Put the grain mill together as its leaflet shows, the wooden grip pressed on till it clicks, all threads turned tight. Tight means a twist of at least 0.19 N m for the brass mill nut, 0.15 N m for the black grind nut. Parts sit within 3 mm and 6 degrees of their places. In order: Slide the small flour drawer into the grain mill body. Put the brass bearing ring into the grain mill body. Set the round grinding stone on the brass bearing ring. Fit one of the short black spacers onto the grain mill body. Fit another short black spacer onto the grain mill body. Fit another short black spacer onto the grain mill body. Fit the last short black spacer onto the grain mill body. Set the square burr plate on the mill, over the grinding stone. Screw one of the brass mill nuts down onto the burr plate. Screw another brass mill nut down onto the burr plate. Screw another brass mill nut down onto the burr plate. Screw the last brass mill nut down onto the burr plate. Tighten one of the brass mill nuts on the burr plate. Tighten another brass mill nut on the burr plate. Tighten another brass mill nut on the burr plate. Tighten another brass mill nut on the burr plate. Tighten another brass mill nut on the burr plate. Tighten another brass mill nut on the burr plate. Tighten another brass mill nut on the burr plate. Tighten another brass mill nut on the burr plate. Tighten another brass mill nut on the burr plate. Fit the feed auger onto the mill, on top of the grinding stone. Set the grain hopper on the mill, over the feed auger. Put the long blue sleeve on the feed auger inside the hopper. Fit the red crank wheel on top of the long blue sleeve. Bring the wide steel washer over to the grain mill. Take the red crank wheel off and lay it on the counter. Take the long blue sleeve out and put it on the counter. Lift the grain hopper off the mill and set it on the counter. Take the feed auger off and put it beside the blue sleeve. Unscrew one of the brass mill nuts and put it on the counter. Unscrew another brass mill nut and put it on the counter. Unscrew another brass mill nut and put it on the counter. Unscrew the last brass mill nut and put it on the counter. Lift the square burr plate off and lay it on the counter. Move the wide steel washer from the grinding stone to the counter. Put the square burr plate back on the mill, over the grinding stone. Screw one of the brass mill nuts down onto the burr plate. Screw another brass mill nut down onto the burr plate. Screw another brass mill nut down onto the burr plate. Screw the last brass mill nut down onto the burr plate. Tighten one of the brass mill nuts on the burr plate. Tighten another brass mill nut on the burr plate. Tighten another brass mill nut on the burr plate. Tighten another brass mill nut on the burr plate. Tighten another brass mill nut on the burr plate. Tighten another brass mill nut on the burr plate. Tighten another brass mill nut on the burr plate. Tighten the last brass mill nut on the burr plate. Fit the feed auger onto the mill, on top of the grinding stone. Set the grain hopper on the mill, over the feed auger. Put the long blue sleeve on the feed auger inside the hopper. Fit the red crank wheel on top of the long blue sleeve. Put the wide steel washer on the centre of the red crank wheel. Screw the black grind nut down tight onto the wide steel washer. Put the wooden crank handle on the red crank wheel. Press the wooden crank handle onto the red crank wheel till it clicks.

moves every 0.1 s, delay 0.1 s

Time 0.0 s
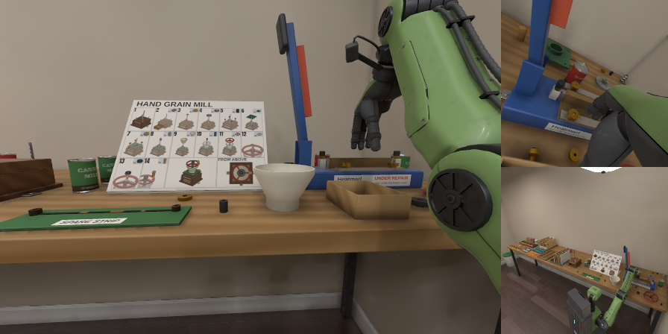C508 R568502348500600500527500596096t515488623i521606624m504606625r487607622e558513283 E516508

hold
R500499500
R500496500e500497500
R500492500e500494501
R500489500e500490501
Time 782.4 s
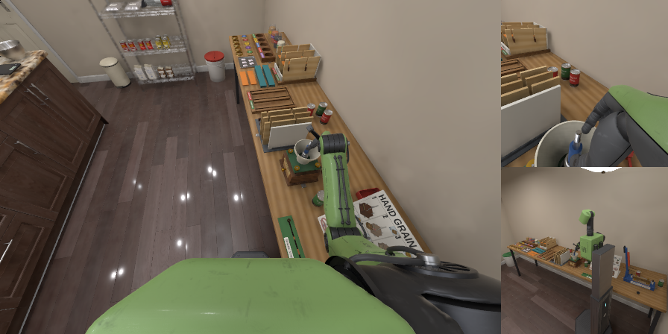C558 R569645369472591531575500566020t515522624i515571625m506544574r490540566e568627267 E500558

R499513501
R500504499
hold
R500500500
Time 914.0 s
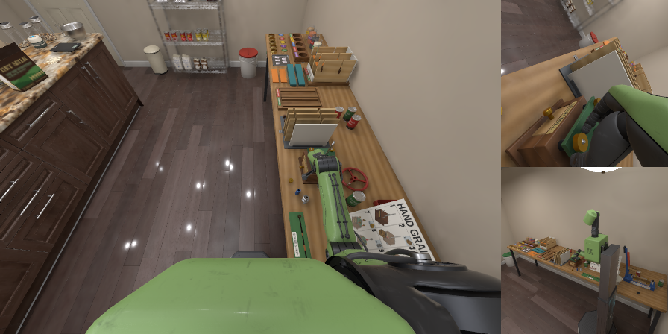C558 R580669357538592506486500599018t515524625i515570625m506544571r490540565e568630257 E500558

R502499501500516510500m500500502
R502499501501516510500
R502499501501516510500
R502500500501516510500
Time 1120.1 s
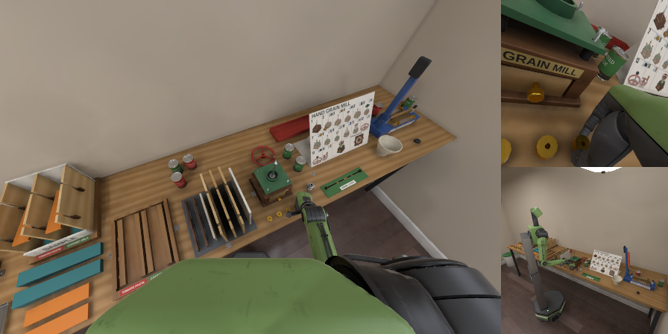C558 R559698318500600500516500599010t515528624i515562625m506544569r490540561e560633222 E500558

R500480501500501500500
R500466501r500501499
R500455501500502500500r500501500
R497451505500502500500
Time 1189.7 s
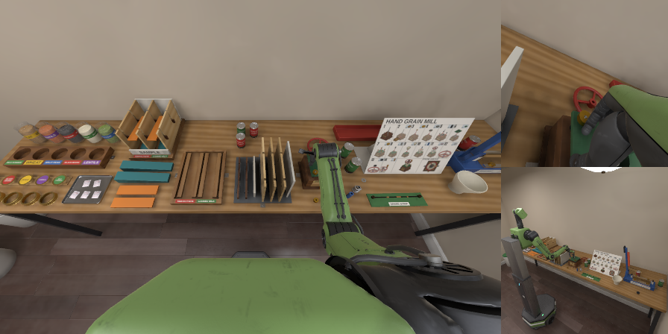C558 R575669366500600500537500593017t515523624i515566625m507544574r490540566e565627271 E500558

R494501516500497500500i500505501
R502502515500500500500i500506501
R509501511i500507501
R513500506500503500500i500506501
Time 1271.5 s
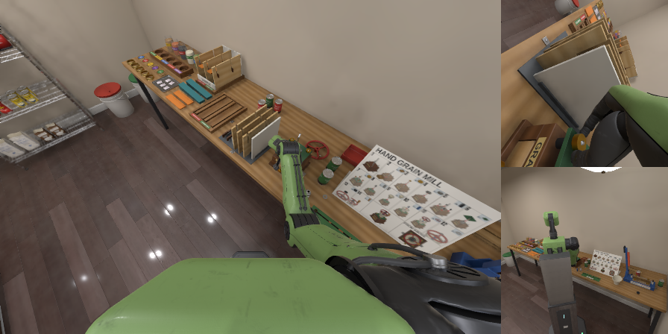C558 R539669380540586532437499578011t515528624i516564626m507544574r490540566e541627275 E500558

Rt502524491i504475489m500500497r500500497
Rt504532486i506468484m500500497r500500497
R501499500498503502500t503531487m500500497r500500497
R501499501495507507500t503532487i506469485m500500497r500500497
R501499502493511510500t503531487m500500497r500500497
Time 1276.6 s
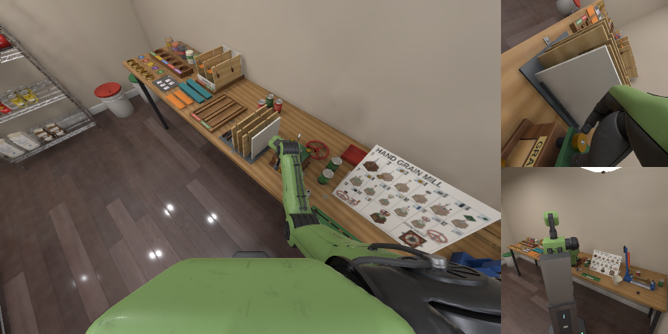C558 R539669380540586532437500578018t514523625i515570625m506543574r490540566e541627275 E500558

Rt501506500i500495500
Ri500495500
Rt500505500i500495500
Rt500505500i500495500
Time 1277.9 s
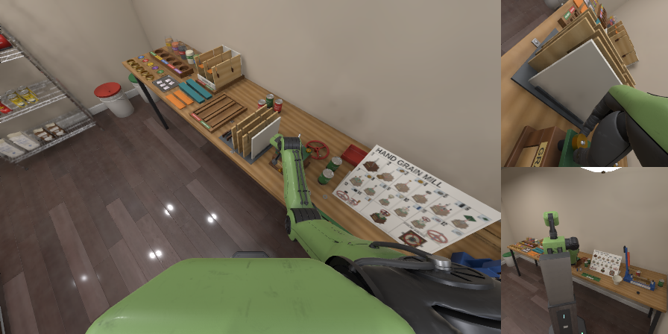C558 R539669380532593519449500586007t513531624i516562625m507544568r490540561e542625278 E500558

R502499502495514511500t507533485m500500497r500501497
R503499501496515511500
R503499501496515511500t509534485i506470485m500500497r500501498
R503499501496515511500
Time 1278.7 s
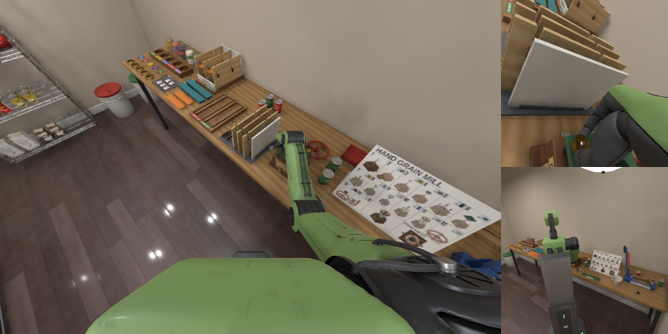C558 R539669381505600500490500600008t511530624i515562625m507544563r490542556e544622284 E500558

R504500500500516510500t512534485
R504500499501516511500
R503500499501515510500
R503500500501509506500
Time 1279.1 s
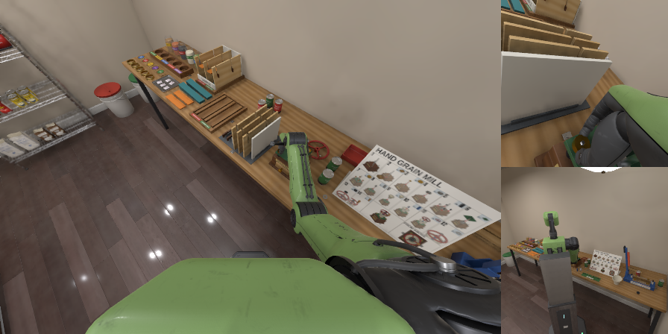C558 R540669381490599502513499599008t510531624i516562625m507545563r490543556e546623282 E500558

R502500500500504502500
Rt514534485
hold
hold
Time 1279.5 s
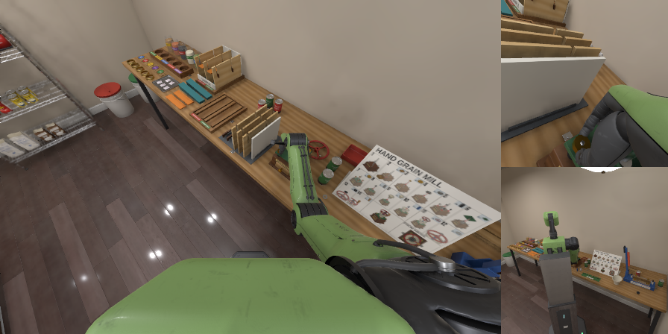C558 R540669381486599503518500598008t510531624i516562625m507545563r490543556e546623282 E500558

Rt515534485
R502500500
R503500500
hold
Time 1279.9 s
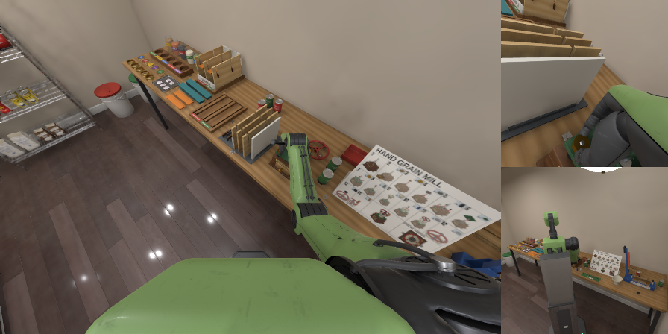C558 R540669381486599503518500598008t512530624i516562625m507545563r490543556e546623282 E500558

hold
Rt511527490i503477491
Rt504509498i501492498
Rt500499500i501501500
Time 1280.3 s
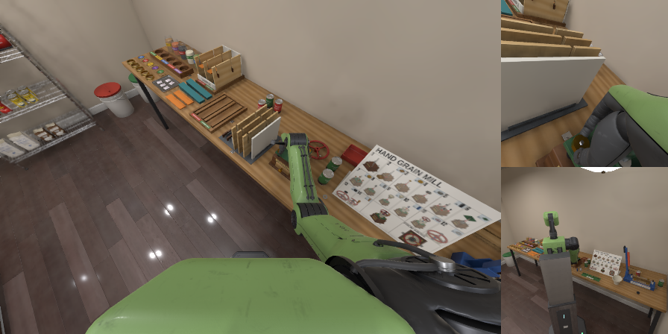C558 R540669381486599503518500598008t512530624i515562625m507545563r490543556e546623282 E500558

Rt500498500i501502500
Rt500497500i500503500
Rt500497500i500503500
Rt501494500i499507500m500499505r500498504
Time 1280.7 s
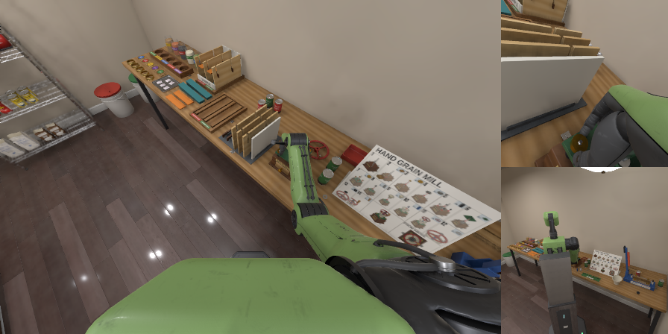C558 R540669381486599503519500598013t512527624i516565625m507545563r490543556e546623282 E500558

Rt502496500i499505500m500498507r500499505
Rm500498507r500499505
Rt502500500m500500506r500499506
Rr500499505
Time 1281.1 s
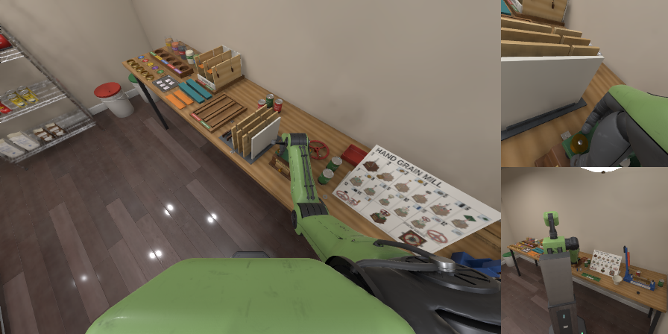C558 R540669381486599503519500598019t514523624i515571626m507543570r490541561e546623282 E500558

R500498500
R499494500m499500502r500500502
R500484500
R500474499
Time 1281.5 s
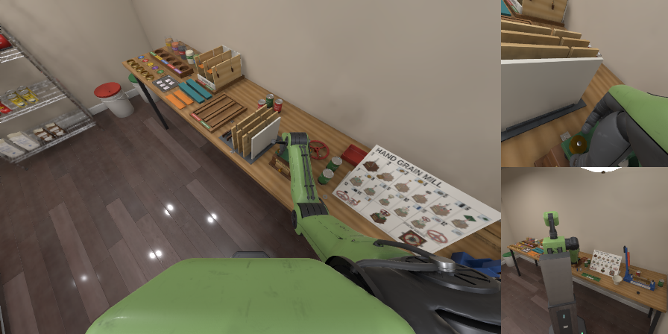C558 R540668381486599503519500598019t515523624i515571626m506543574r490540566e546623282 E500558

R502464493500499499500
R504460484499498497500
R507462473499497496500
R508468465499496495500
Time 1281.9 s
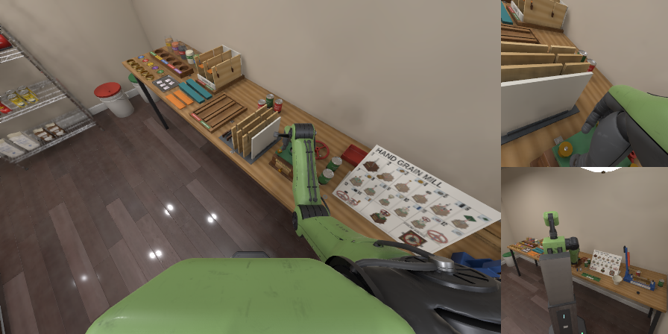C558 R542651375490599502516500599019t515523624i515571626m506543574r490540566e547625279 E500558

R508473459499495494500
R507476458499495494500
R505480460498496495500
R504484466498497496500
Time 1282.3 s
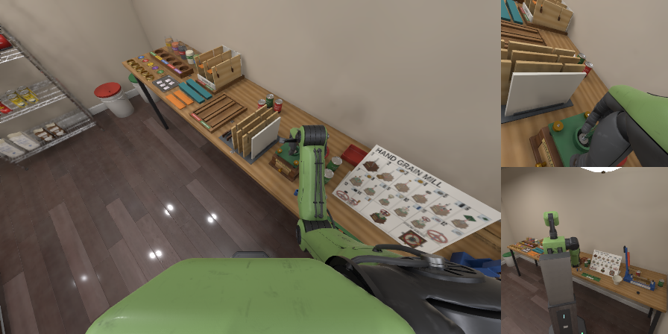C558 R546641360497600502511499599019t515523624i515571626m506543574r490540566e549628272 E500558

R502491480
R500498493499499499500
hold
hold
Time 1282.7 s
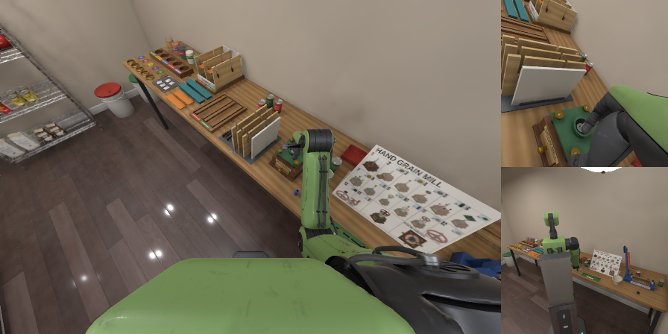C558 R547638353499600500508500600019t515523624i515571626m506543574r490540566e550630268 E500558

hold
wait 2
R499499500
hold
hold
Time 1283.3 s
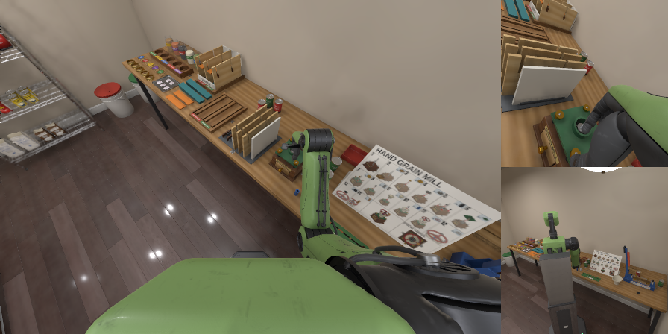C558 R546638353499600500508500600019t515523624i515571626m506543574r490540566e550630268 E500558

hold
B501500501
B506500505
B513500510
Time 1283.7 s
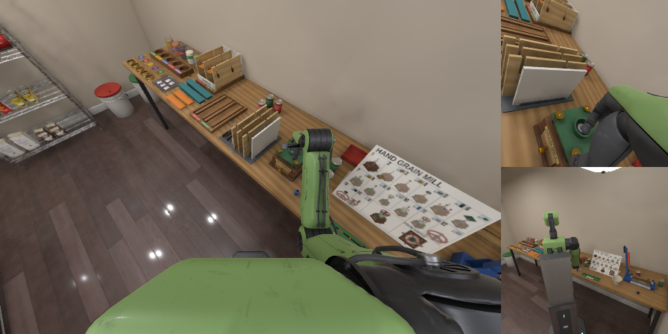C558 R546638353499600500508500600019t515523624i515571626m506543574r490540566e550630268 E500558

B520500516
B526501521
B532501527
B538501531
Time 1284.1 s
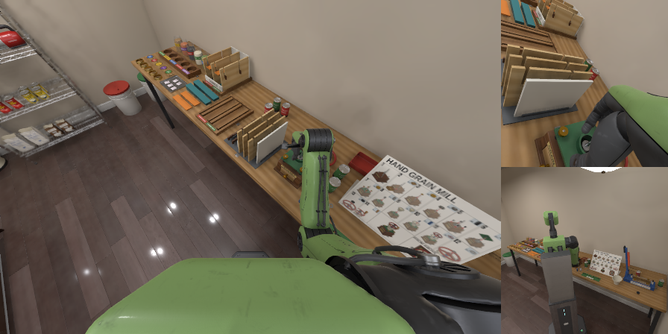C558 R546638353499600500508500600019t515523624i515571626m506543574r490540566e550630268 E500558

R499500501 B544501534
B550502539
R499501502 B555502544
B559503547
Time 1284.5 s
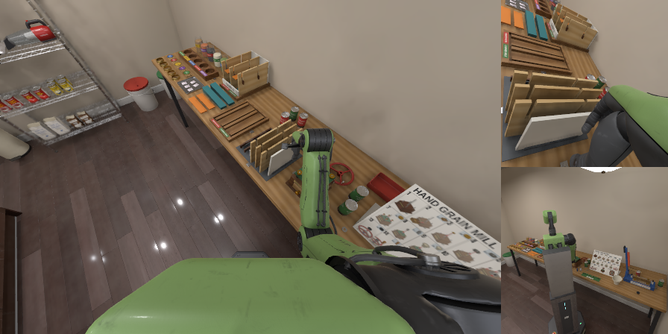C558 R546637353499600500508500600019t515523624i515571626m506543574r490540566e551630265 E500558

B563503550
B567503553
B570504555
R499500501500499500500 B572504558
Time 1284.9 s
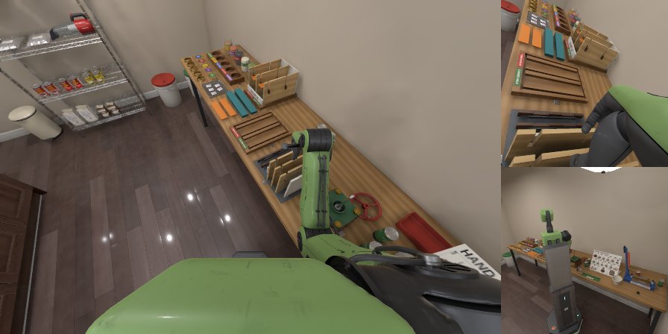C558 R546638353499600500508500600019t515523624i515571626m506543574r490540566e551630264 E500558

B574504558
R498500501500500500500 B575504558
B575504560
B575505560
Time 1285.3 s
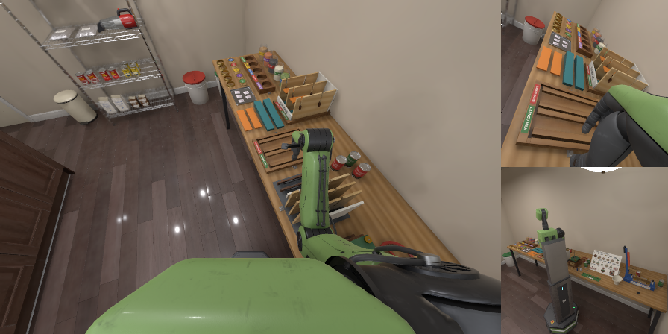C558 R546638353499600500508500600019t515523624i515571626m506543574r490540566e551630263 E500558

B575505560
B574504558
B571504554
B569504554
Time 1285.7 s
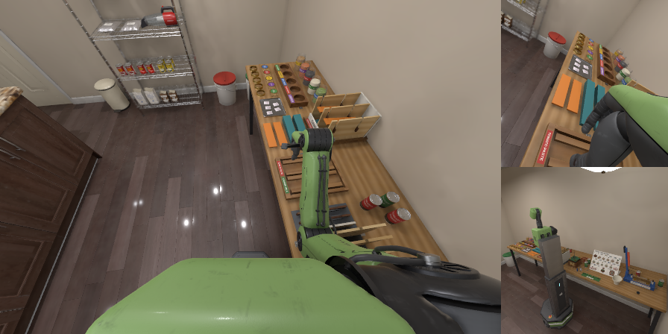C558 R546638353499600500508500600019t515523624i515571626m506543574r490540566e551630263 E500558

B566504553
B563503549
B559503545
B554503542
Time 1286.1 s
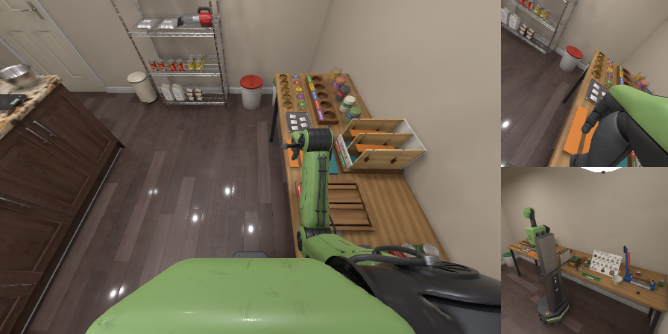C558 R546638353499600500508500600019t515523624i515571626m506543574r490540566e550630264 E500558

B548503539
R500499498 B543502533
B537502527
B531501522
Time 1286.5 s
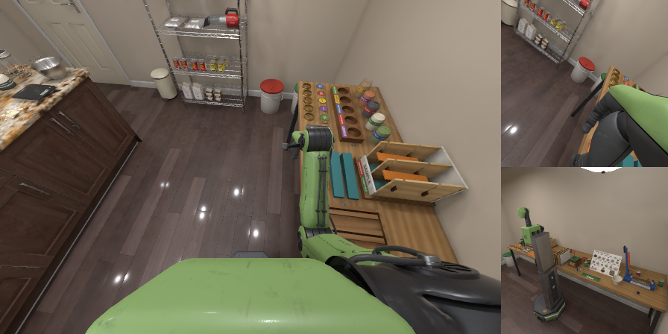C558 R546638352499600500508500600019t515523624i515571626m506543574r490540566e550630265 E500558

B525501517
B519501512
R501499498 B512501508
hold
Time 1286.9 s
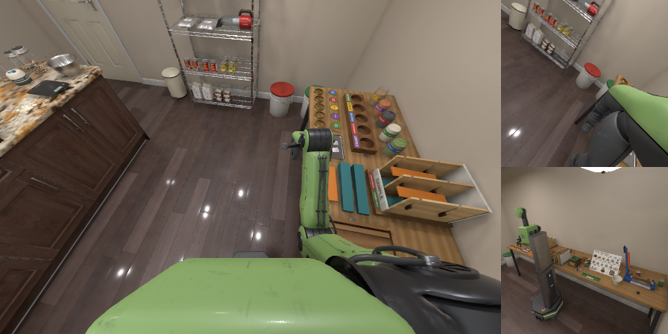C558 R546638352500600500508500600019t515523624i515571626m506543574r490540566e550630267 E500558

B501501499
B499501494
B500501487
B500501480
